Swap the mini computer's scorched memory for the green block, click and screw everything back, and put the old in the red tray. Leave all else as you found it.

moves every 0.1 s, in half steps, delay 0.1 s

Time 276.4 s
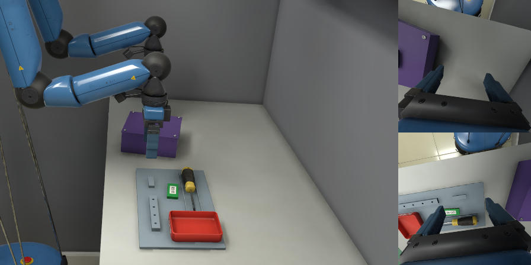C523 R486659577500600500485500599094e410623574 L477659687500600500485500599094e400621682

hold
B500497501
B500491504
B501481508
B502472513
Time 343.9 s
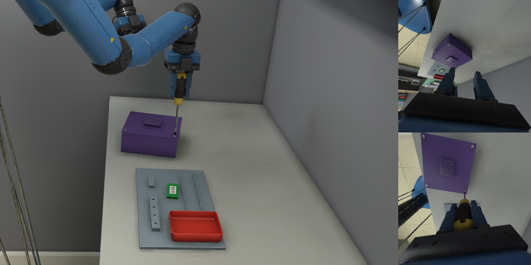C523 R502634621500600500595500530032e460589554 L467624684542579456581489558044e401593643

R499506497500452500500
R497506497502404501500
R497506497500388500500
R497506497500386500500
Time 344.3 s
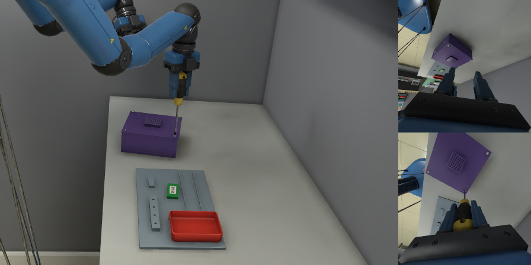C523 R502633620500600500572500569032e460589554 L467624684542579456581489558044e401593643

R497506497500384500500
R500506496500384500500
R500506496500386500500
R500506496500386500500
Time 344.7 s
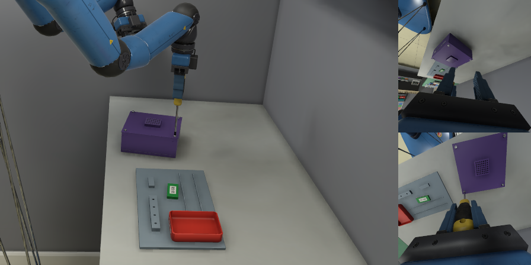C523 R501633620500600501494499600032e459590553 L467624684542579456581489558044e402593643

R502506496498384499500
R502506496498384499500
R502506496500386500500
R503506497500386500500
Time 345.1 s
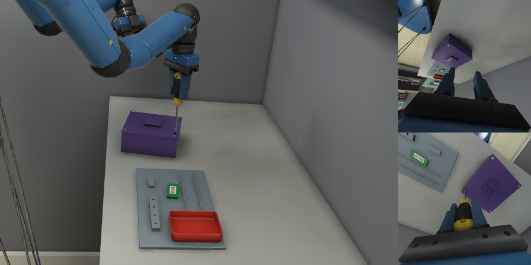C523 R502633619500600501420500560032e459590553 L467624684542579456581489558044e401593643

R503506497498384499500
R503506497498384499500
R504506500500386500500
R504506500500386500500
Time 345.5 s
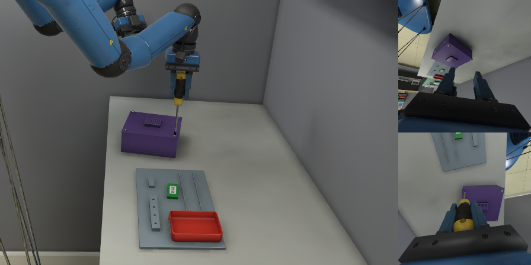C523 R502633619500600501402500478032e460590553 L467624684542579456581489558044e401593643

R504506500500386500500
R504506502500386500500
R502506501498384499500
R501506503501384498500
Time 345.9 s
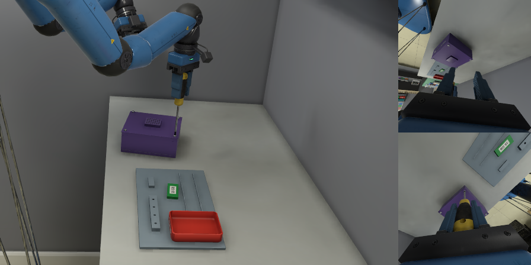C523 R503633619499600500453500412032e460589553 L467624684542579456581489558044e401593643

R501506503501386498500
R501506503500386500500
R499506502500386500500
R499504502500394500500
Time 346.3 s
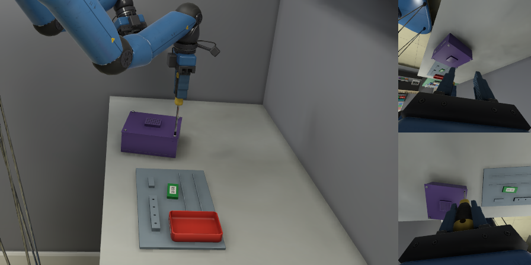C523 R503633620500600500537500407032e461589554 L467624684542579456581489558044e401593643

R500496500500438500500
R501486498500494500500
R501484498500550500500
R501492498500592500500
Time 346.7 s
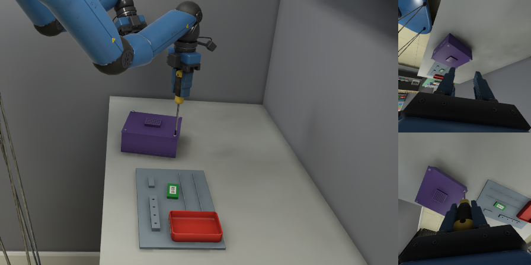C523 R503632620500600500561500421032e460589554 L467625684542579456581489558044e401593643

R500498496500610500500
R500498496500612500500
R500498496500612500500
R499498497500612500500
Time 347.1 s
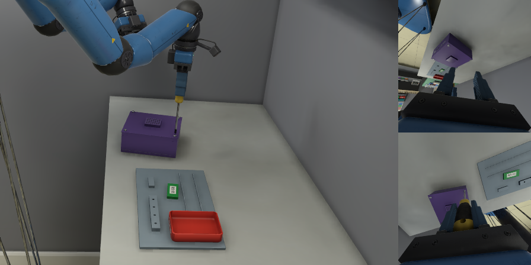C523 R503631620500600500485500401032e461589554 L467624684542579456581489558044e402593643

R499500497500612500500
R497500497498612499500
R497500497498612499500
R496498498500614500500
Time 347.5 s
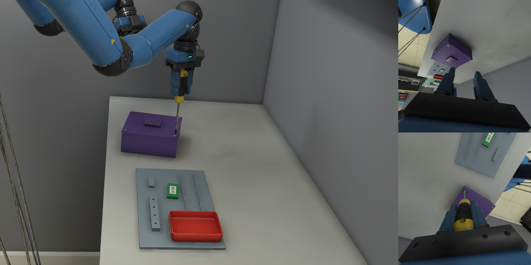C523 R503631619500600500415500447032e460589553 L467624684542579456581489558044e402593643

R496498498500614500500
R496498500500612500500
R496500500500612500500
R496500500500612500500
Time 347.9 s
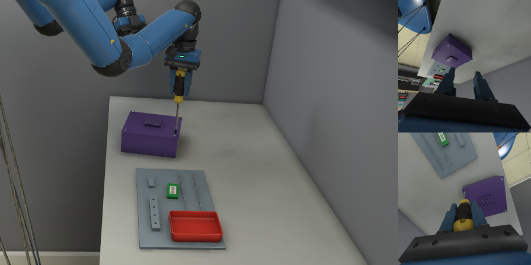C523 R502631619500600500404500529032e460590553 L467624684542579456581489558044e401593643

R497498503500612500500
R497498503500614500500
R498498504500614500500
R499500502500612500500
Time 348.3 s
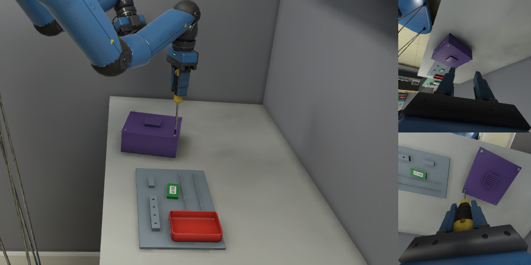C523 R501631619500600500460500592032e460589553 L467624684542579456581489558044e402593643

R499500502500612500500
R499500502500612500500
R501498503501612498500
R501500503501606498500
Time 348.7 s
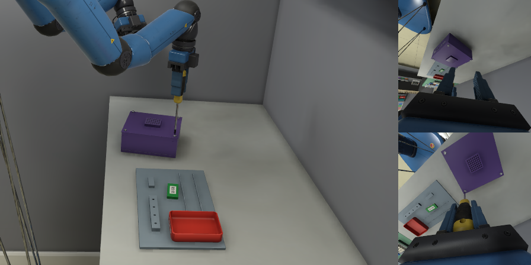C523 R501632620500600500542500591032e460589554 L467624684542579456581489558044e401593643

R501510503500572500500
R500516500500526500500
R499512497500462500500
R497506497500410500500
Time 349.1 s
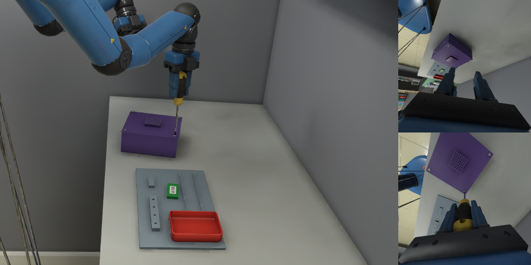C523 R502633620500600500573500568032e460589554 L467624684542579456581489558044e402593643

R498506495500388500500
R500506496499384502500
R500506496499382502500
R500506496500382500500
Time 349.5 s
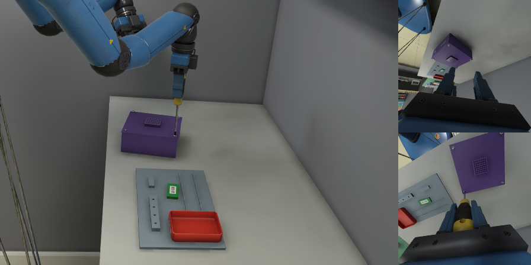C523 R501633620500600500500500600032e459590553 L467624684542579456581489558044e401593643

R500506496500382500500
R502506496500382500500
R502506496500384500500
R503506497500382500500
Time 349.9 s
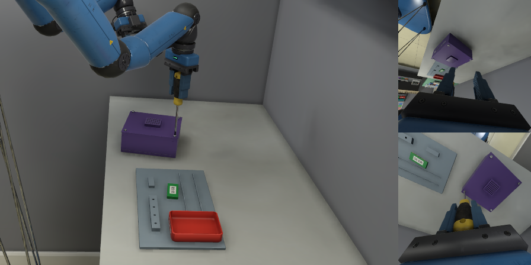C523 R502633619500600501423500564032e459590553 L467624684542579456581489558044e402593643

R503506497498382499500
R503506497498382499500
R504506500500384500500
R504506500500384500500
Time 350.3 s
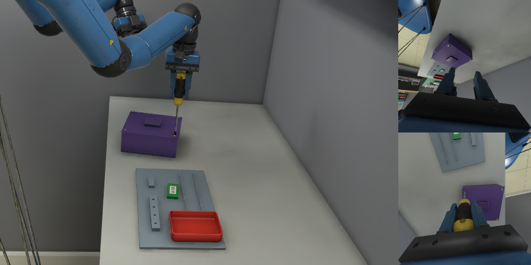C523 R502633619500600500402500481032e460590553 L467624684542579456581489558044e401593643

R504506500500382500500
R504506502500382500500
R502506501501382498500
R502506501501382498500
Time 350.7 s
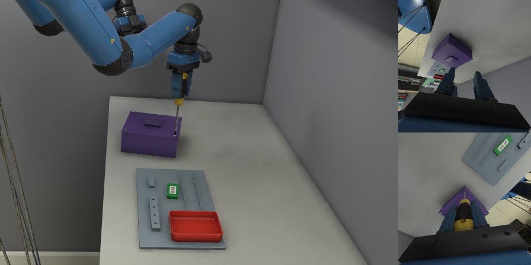C523 R503633619499600500451500413032e460589553 L467624684542579456581489558044e401593643

R501506503500382500500
R501506503500384500500
R499506502501384498500
R499506502501390498500
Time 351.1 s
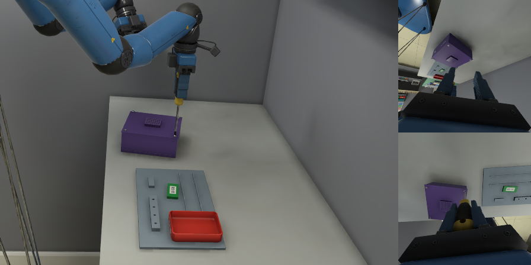C523 R503633620500600500535500406032e461589554 L467624684542579456581489558044e401593643

R500506500500430500500
R500506500500474500500
hold
hold
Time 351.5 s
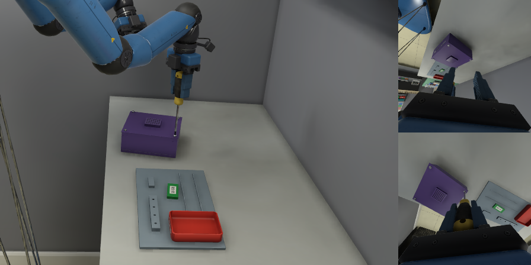C523 R503633620500600500570500429032e460588554 L467624684542579456581489558044e401593643

R501496498502504501500
R501486498502518501500
R501486498500554500500
R502492496498592499500
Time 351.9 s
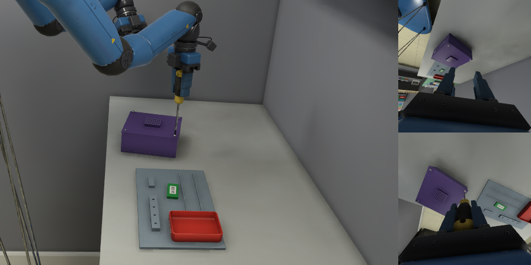C523 R503632620500600501561501421032e460589554 L467624684542579456581489558044e402593643

R502496496500610500500
R500498496500612500500
R500500496500612500500
R499500497500612500500
